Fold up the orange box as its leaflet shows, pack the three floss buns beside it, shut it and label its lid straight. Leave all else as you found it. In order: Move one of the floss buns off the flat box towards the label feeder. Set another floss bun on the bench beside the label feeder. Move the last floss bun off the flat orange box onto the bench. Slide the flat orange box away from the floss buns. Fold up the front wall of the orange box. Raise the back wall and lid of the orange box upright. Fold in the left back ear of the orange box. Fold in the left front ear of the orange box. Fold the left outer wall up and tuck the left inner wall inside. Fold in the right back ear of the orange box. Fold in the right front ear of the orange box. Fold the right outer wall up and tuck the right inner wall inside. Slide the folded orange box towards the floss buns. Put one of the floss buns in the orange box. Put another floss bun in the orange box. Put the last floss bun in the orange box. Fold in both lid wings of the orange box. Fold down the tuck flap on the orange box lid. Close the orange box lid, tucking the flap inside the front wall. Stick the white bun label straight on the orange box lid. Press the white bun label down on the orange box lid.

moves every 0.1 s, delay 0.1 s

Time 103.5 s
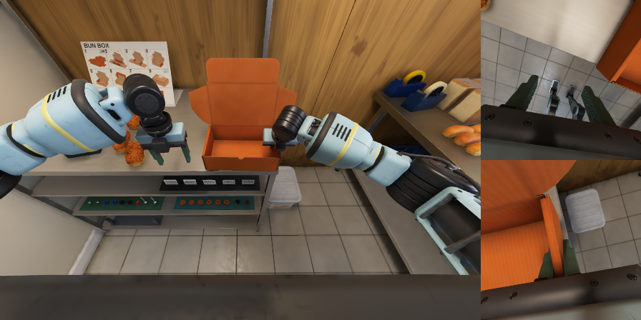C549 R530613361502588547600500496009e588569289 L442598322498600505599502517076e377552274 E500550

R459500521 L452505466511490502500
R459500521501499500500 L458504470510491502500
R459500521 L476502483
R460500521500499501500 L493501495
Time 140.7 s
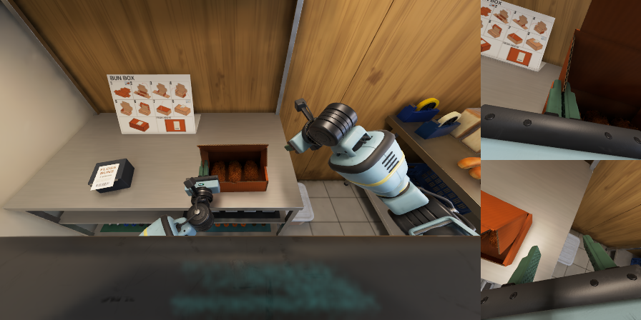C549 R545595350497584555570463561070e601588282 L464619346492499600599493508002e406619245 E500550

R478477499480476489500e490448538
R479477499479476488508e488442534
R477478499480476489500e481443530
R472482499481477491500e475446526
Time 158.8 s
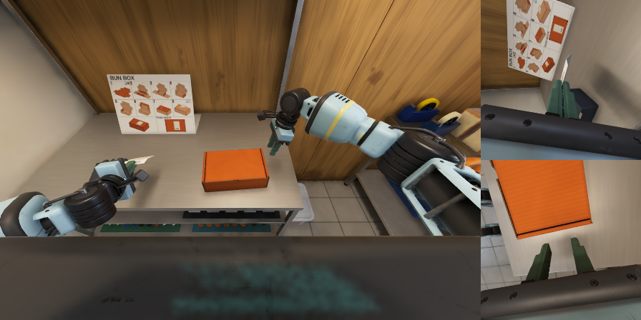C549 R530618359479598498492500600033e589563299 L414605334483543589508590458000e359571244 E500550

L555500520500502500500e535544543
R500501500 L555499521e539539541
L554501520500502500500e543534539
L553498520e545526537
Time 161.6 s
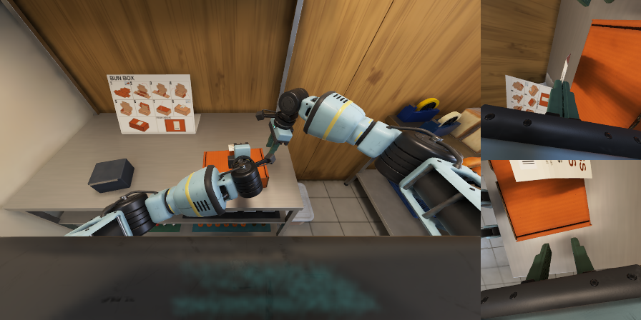C549 R526619359479598499492500600033e587564300 L498611351492543590503591458000e429601284 E500550

R480506500 L502515487
R481506500 L502515485
R482506500 L501516486
R489503500 L501518489
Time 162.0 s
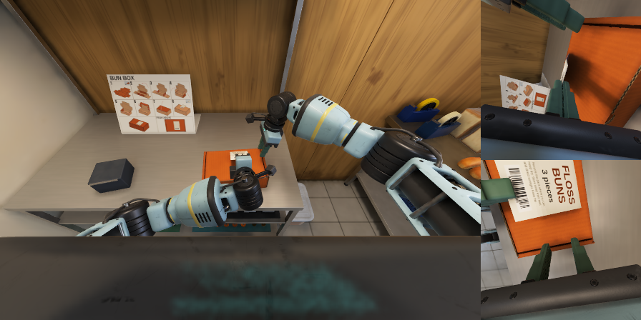C549 R518621359479598499492500600033e580565302 L499618345492542590503591458000e428605280 E500550

R496501500 L500520491
L501520494e499504495
L501517496
L500510498
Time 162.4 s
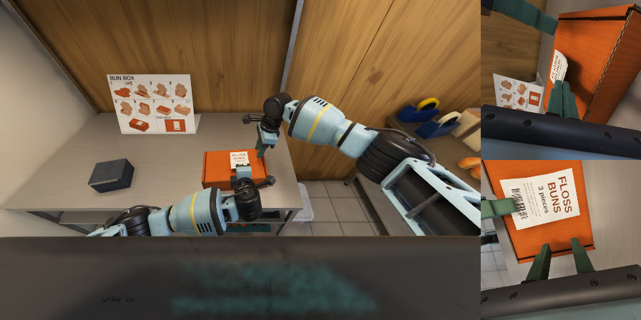C549 R517622359480598499492500600033e579566302 L499626342492542590503591458000e428607278 E500550

hold
hold
hold
R482505500
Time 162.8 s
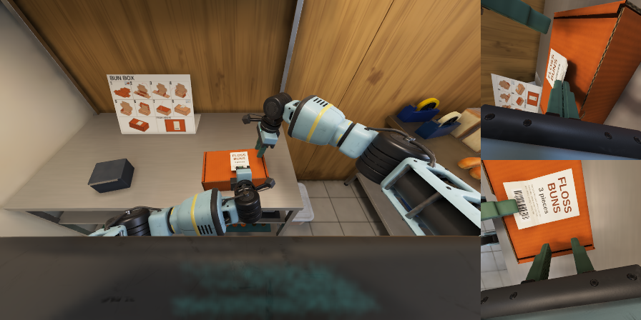C549 R517622359479598499492500600033e579566302 L499627342492542590503591458000e428608277 E500550

R464511499499499500500
R457514498
R463513499499500500500
R476514499
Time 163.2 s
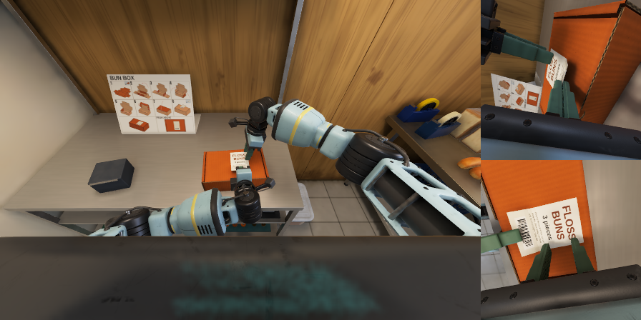C549 R500628359479598497491501600033e565568303 L499627342492543590503590458000e428608277 E500550

R488514499501500500500
R496509500506501500500e507503499
R498504500510502501500e519501499 L500499500500500500510
R499504499507502501500 L501498500500500500508
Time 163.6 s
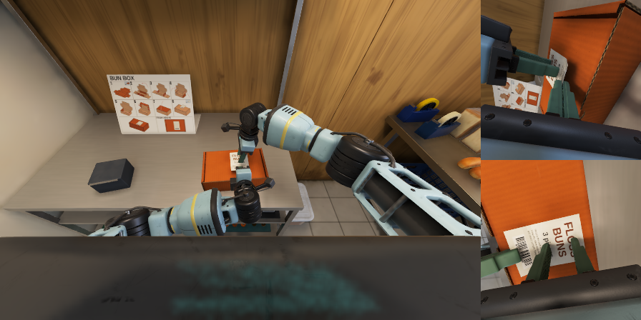C549 R498630359480598505493494600033e565569303 L499627342492543590503590458005e428608278 E500550

R499504499503501501500 L501498500500500500509
L501497500
L500496499
L498493493
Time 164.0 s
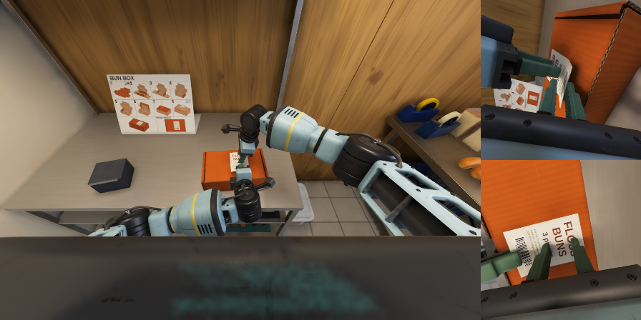C549 R499630359479598507494491599033e566569303 L499626342492543590503590458014e428607277 E500550

L494490488
L493488485
R499502499500500500521 L490488486
R499492497498499500500 L476488490
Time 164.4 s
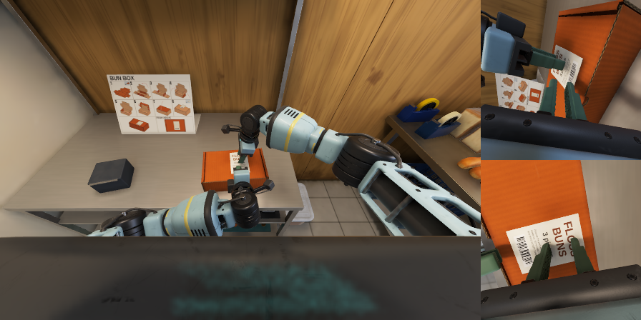C549 R498630359479598507493491599033e566569303 L496621336492543590503590457014e425608276 E500550

R500483494497499500536 L461487495500500500513
R501486490497500500500 L454486497e456490495
R501501486497500500500 L455485497501500500540e456487495
R501514489 L455484499e457485493
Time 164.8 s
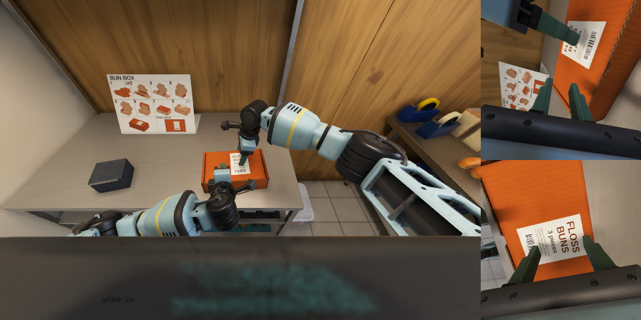C549 R499626355479598503493496600069e569568303 L478616334492542590503591458041e407605274 E500550

R501517496 L455483500500499500540
R500510500502500500500 L455482500500499500534
R500504500504501501500 L459484499
R500503500504501501500 L474490500500500500500
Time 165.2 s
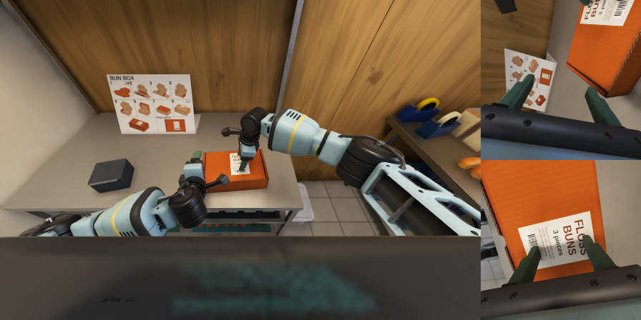C549 R499630354479598506493493600069e570570302 L458608334492542590504591458090e390598269 E500550

hold
L500500501
hold
hold
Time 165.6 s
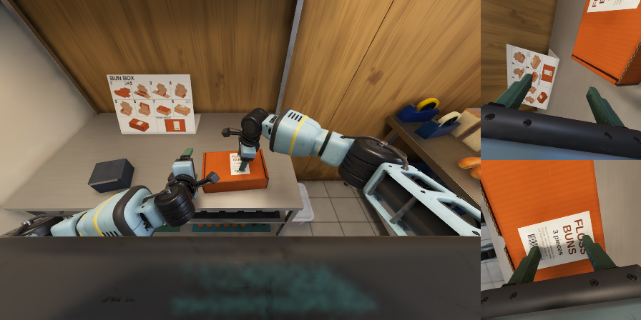C549 R499630354479598506493492599069e570570302 L457607334492542590504591458090e387596268 E500550

hold
L500500501
L500500502
hold
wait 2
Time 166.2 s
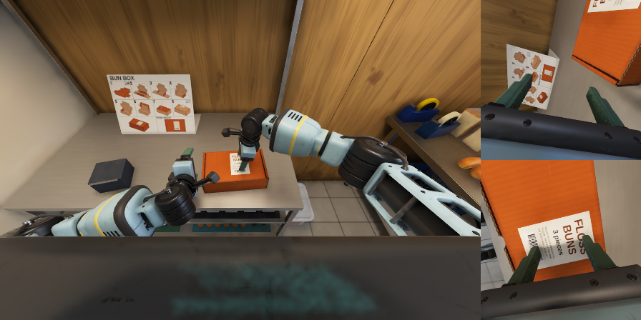C549 R499630354479598506493492599069e570570302 L457607334492542590504591458090e387596269 E500550

R508487500499500500500
R520473499498499500506
R539469499 L500499500
R553479495500500500506
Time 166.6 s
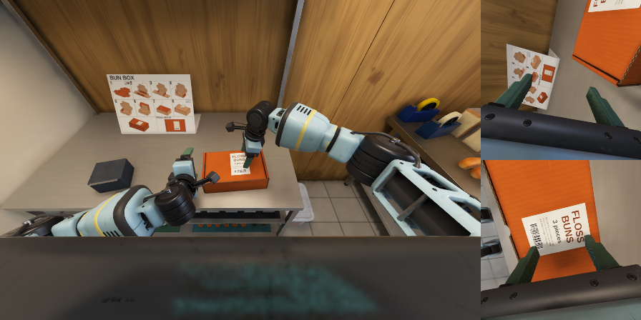C549 R508621353479598504492494600075e579566302 L458607334492542590504591458090e388596268 E500550

R561483493e553490486
R561484493499500500504e551488483
R560483493
R561484493500500499505
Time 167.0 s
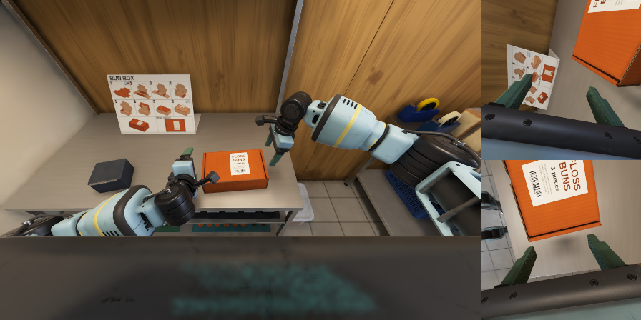C549 R534614350479598504493494600084e601562294 L457607334492542590504591458090e387596268 E500550

R561484493
R557485494499500500500
R535491496
R512497499
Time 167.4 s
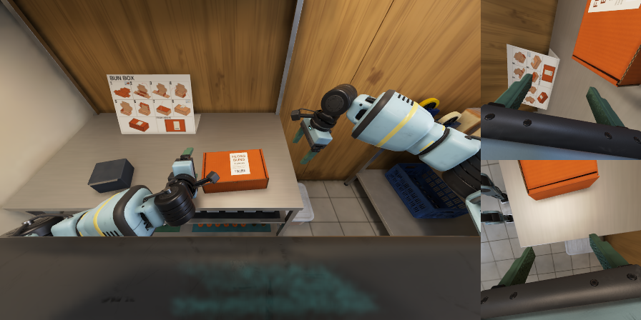C549 R556608347478598504493494600089e615559285 L457607334492542590504591458090e387596269 E500550

hold
hold
hold
hold
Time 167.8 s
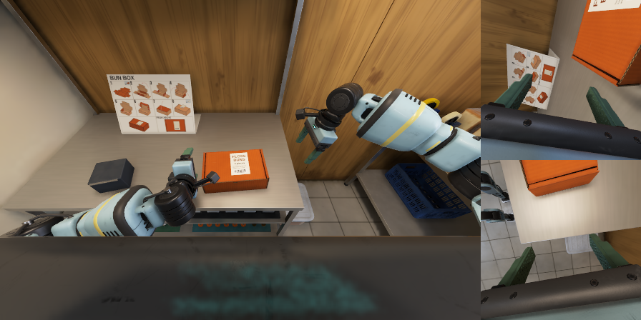C549 R556608347479598504493495600089e615559285 L457607334492542590504591458090e387596268 E500550

hold
hold
hold
hold
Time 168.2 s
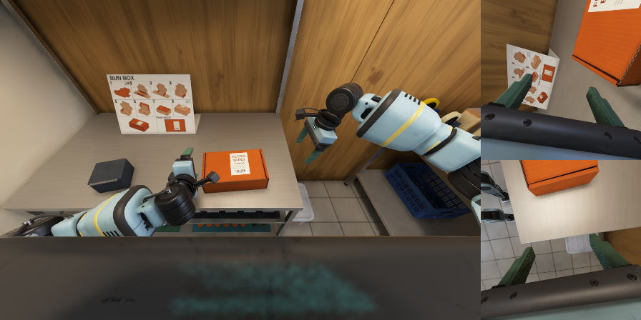C549 R556608347479598504493495600089e615559285 L457607334492542590504591458090e387596268 E500550

hold
hold
hold
hold
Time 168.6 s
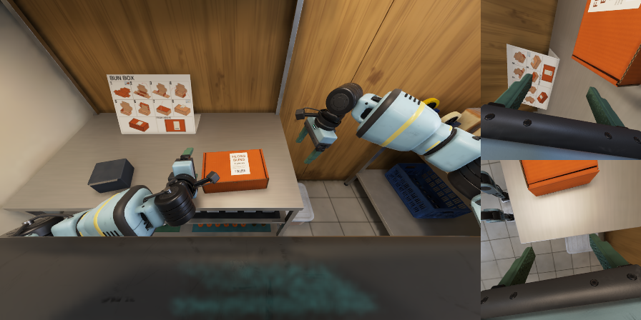C549 R556608347479598504493495600089e615559285 L457607334492542590504591458090e387596268 E500550

done
